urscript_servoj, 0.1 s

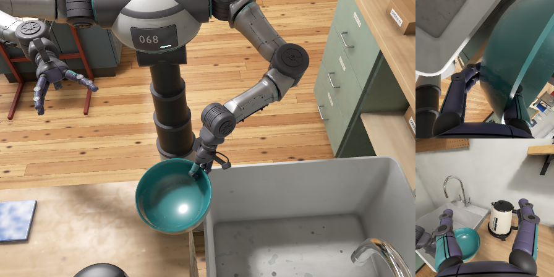R joints 139 64 54 128 22 28 -2, 404 -135 394, 87 48 -7, 48 -87 6, 83, tips 0 -50 96, 8 49 97, -8 49 97. L joints 68 40 96 100 65 58 14, 394 81 76, 32 -34 -89, 59 -66 46, 0, tips 0 3 91, 8 -6 98, -8 -6 98. Torso joints 427. Camera 883 100 868, -61 2 -79, 6 100 -3
servoj([2.4322, 1.1103, 0.9419, 2.2383, 0.3796, 0.4924, -0.0267]) # right
rq_move(0) # right
set_thumb([0.000, -0.050, 0.096]) # right
set_index([0.008, 0.049, 0.097]) # right
set_middle([-0.008, 0.049, 0.097]) # right
servoj([1.1927, 0.6900, 1.6729, 1.7384, 1.1356, 1.0149, 0.2442]) # left
rq_move(255) # left
set_thumb([0.000, 0.003, 0.091]) # left
set_index([0.008, -0.006, 0.098]) # left
set_middle([-0.008, -0.006, 0.098]) # left
set_torso([0.427])

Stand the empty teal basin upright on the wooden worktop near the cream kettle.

servoj([2.4330, 1.1116, 0.9418, 2.2405, 0.3798, 0.4935, -0.0271]) # right
servoj([1.1558, 0.5140, 1.6474, 1.6697, 0.9507, 0.9432, 0.4121]) # left
set_thumb([0.000, -0.016, 0.076]) # left
set_index([0.008, 0.018, 0.082]) # left
set_middle([-0.008, 0.016, 0.085]) # left
